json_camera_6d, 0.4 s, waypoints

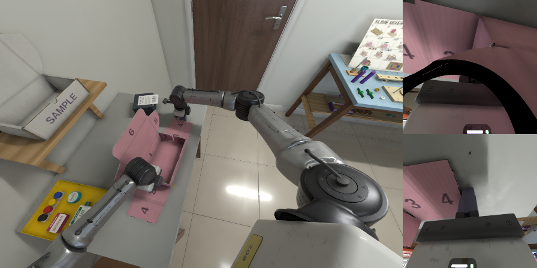R -108 -95 796, 0 52 86, 25 -83 50, 0. L -206 216 602, 0 52 85, 25 -83 50, 3. Base. Camera 642, 0 -52 -85
{"right": {"position": [-0.108, -0.095, 0.796], "rotation": [-0.968, -0.213, 0.133, 0.251, -0.829, 0.500], "gripper": 0.000}, "left": {"position": [-0.206, 0.216, 0.602], "rotation": [-0.967, -0.216, 0.132, 0.253, -0.826, 0.504], "gripper": 0.003}, "base": [0.000, 0.000, 0.000]}

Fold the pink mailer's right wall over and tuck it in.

{"right": {"position": [-0.109, -0.087, 0.793], "rotation": [-0.968, -0.210, 0.135, 0.249, -0.830, 0.499], "gripper": 0.000}, "left": {"position": [-0.205, 0.218, 0.606], "rotation": [-0.968, -0.215, 0.131, 0.252, -0.826, 0.504], "gripper": 0.000}, "base": [0.000, 0.000, 0.000]}
